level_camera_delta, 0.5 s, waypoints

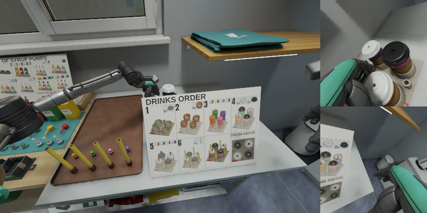R 370 250 183, 0 100 0, 68 0 74, 96, tips 15 -12 123, 21 106 124, 4 106 125, -13 107 122, -28 104 102. L -55 360 494, 5 100 0, -45 2 -89, 83, tips 14 2 124, 24 -96 125, 6 -96 125, -10 -41 58, -22 -41 53. Base. Camera 484, -3 64 77, 100 4 0

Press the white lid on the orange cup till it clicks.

R500500500 L500486500500500500499t501500500i499501500m500500500r500501507l500500504 B500500500
